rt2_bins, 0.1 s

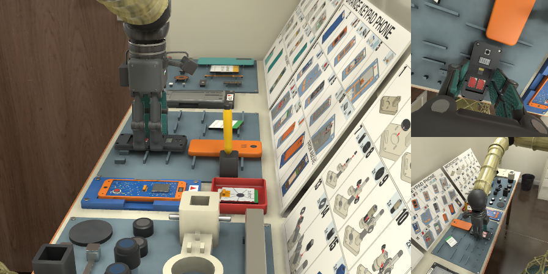R 564 36 29, -1 -1 -100, -1 -100 1, 52. Base. Camera 726 -852 404, -6 92 -39, 100 7 0

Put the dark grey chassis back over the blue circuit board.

0 128 128 130 128 128 128 159 128 128 128
